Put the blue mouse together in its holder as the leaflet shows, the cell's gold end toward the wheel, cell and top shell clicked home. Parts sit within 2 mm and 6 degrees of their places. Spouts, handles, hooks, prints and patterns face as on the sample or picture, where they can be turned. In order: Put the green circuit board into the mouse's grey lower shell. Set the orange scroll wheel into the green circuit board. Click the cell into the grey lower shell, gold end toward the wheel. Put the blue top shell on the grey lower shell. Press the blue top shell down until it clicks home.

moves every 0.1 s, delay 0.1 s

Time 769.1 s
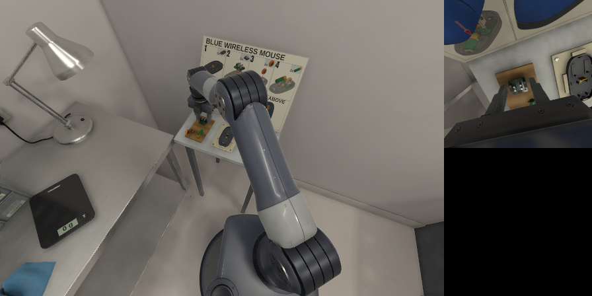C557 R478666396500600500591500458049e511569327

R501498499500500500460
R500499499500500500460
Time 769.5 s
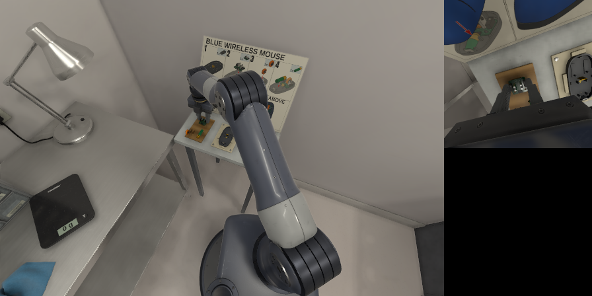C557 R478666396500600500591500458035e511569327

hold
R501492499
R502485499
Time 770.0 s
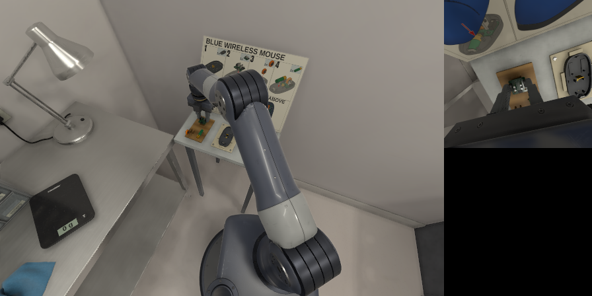C557 R479663396500600500591500458035e511567326

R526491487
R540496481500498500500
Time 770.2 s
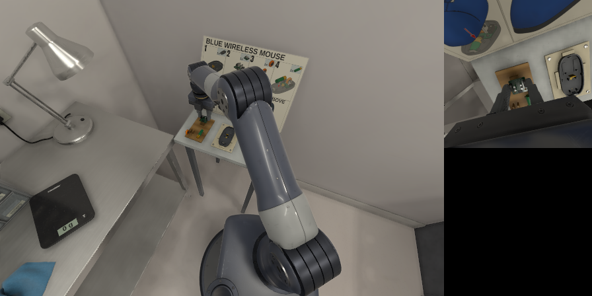C557 R481660395500600500591500458036e512564325

R548499476500497500500
R549500475500497500500
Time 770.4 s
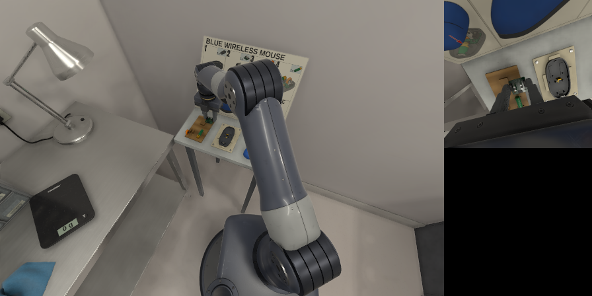C557 R489659391500600500591500460035e517558322

R541502479500498500500
R531505484
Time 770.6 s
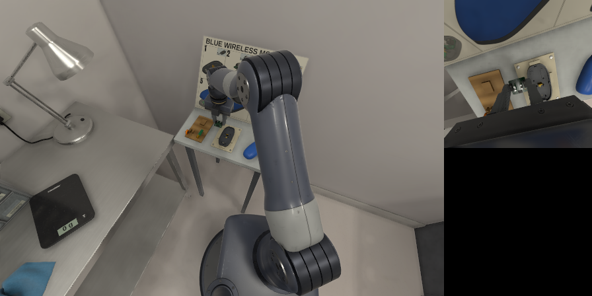C557 R500659386500600501592500462035e522553319

R517507491499499500500
R507507496
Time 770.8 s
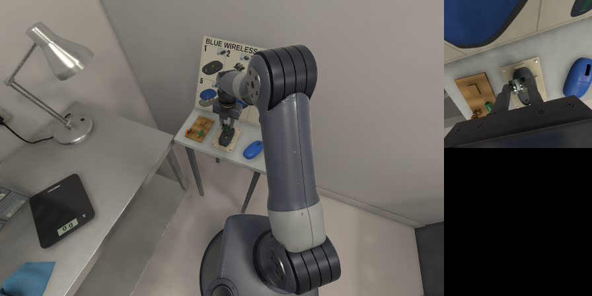C557 R507661382500600500593500463035e526550317

R502504499
hold
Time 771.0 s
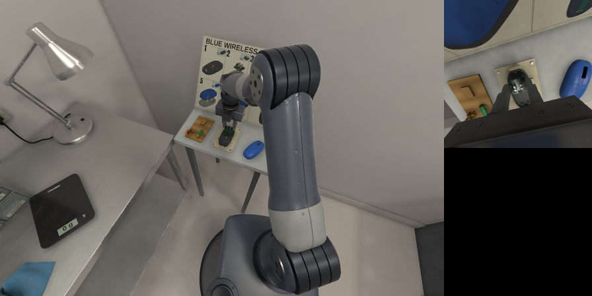C557 R508662381500600500593500463035e526550318

hold
hold
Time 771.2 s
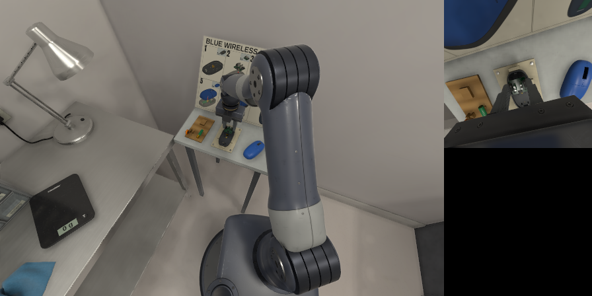C557 R508662382500600500593500463035e526550318

R500500499
R500502499
R500504499
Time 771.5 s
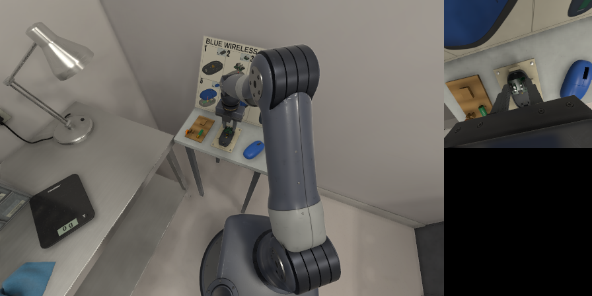C557 R508663382500600500593500463035e526551318

R501505499
R501507499
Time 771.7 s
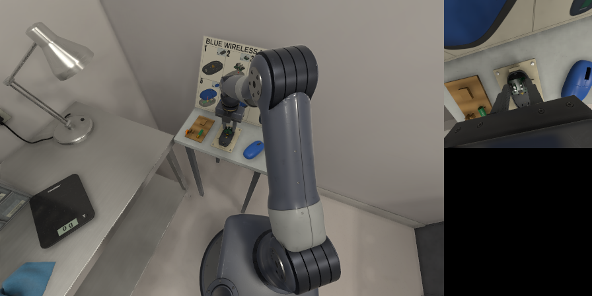C557 R508664382500600500593500463035e526551319

R501508499
R501505499
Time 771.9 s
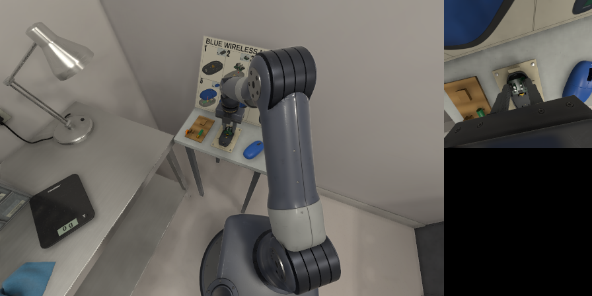C557 R508666381500600500593500463035e526552320

R501502499
hold
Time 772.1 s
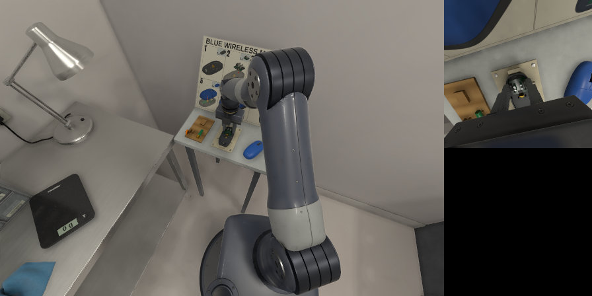C557 R508667381500600500593500463035e526553320

hold
hold
hold
R500500499
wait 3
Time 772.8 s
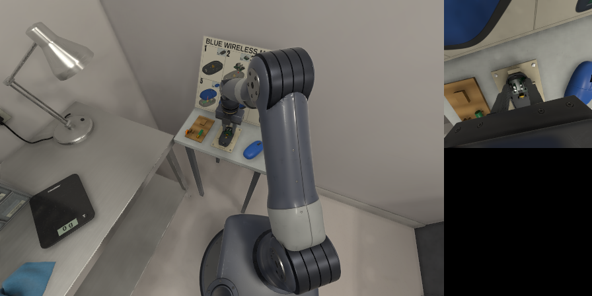C557 R508667382500600500593500463035e526553320

R500501499500500500510
R500501499500500500508
hold
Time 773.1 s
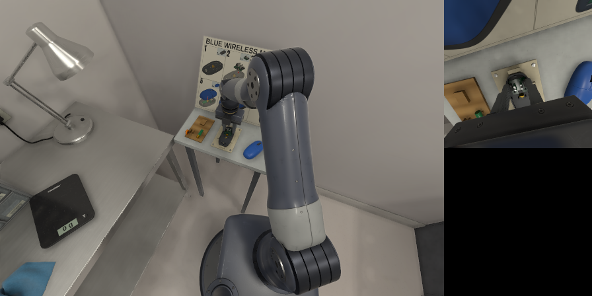C557 R508667382500600500593500463037e525553320

hold
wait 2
R501491499
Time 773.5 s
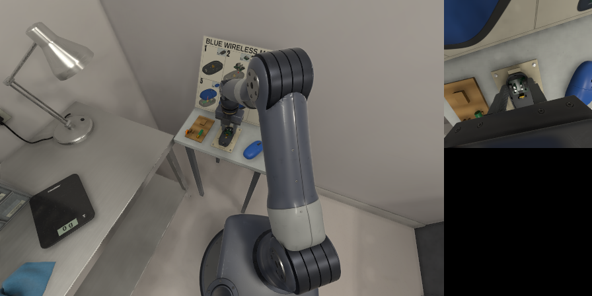C557 R508667381500600500593500463043e525553320

R501484499
R497481499
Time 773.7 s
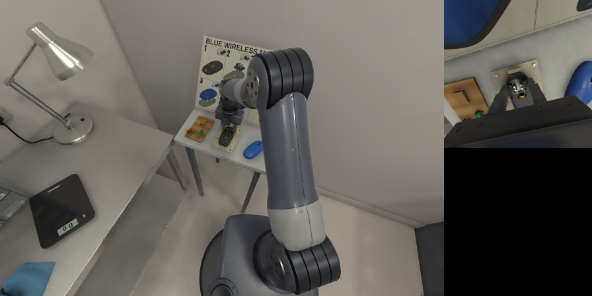C557 R508666381500600499593500463043e526552319

R490483498500500500477
R476489498
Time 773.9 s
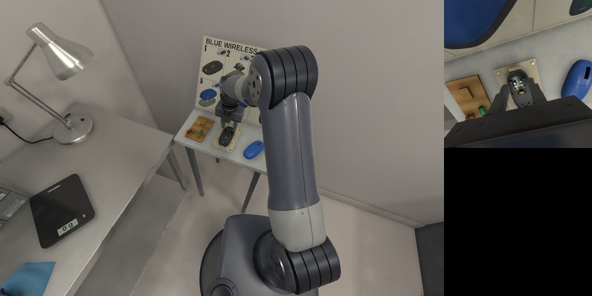C557 R507662381500600500593500463043e526550318

R462496497500498500500
R453499496
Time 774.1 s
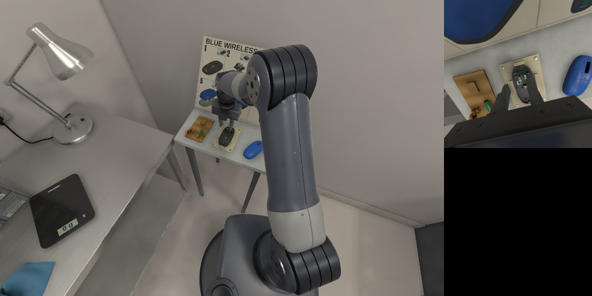C557 R500660381500600500593500463027e521551317

R448499496500498500500
R446500496501498500500
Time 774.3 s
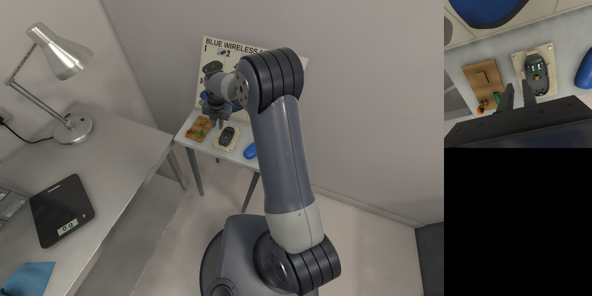C557 R492659381500600500594500465020e519552316

R447499495500498501500
R451499496500498501500
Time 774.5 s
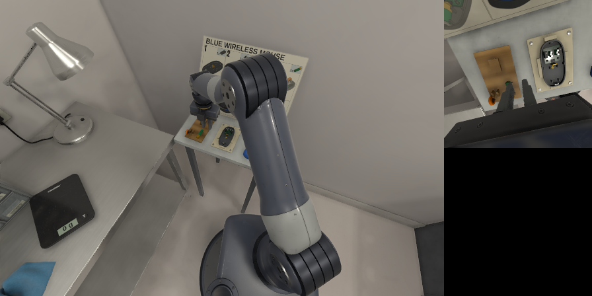C557 R480660380501600500594499466020e512554316

R457499497500498501500
R471499497
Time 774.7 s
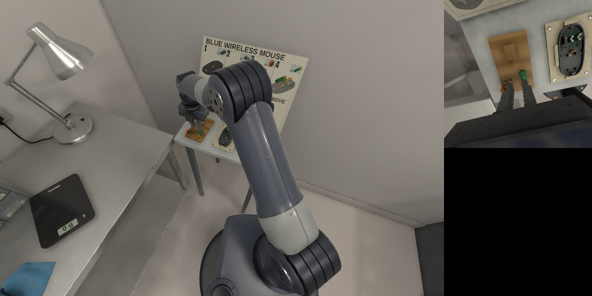C557 R469660379500600500595500468020e507558317

R485499498
R495499499
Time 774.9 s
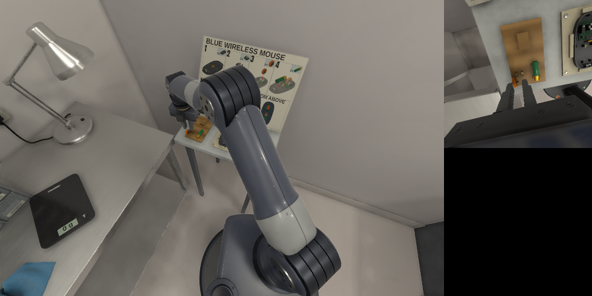C557 R462660379500600500595500469020e504560316

hold
hold
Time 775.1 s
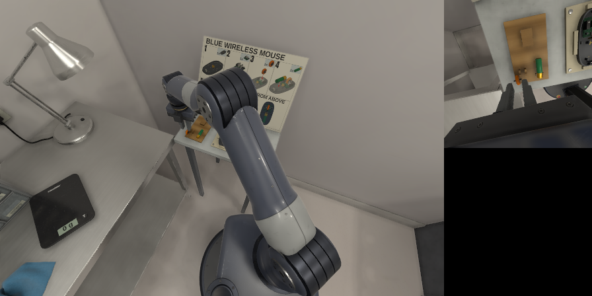C557 R461660378500600500595500469020e503561317

R501499499
hold
R501501499
R501504499
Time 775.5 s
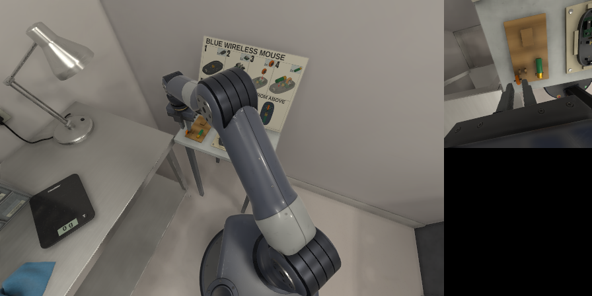C557 R461660378500600500595500469020e503561316

R501509499
R501512499
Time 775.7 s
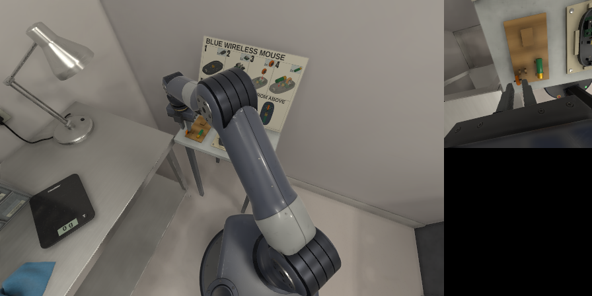C557 R461661379500600500595500469020e502562317

R501510499
R500506499
